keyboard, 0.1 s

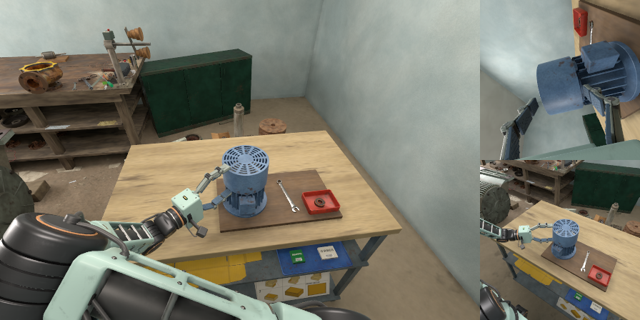R -46 526 509, 70 -1 72, 1 100 0, 106. Base. Head -7 40. Camera 710, 0 65 76, 100 0 0

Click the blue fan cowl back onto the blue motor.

> z4
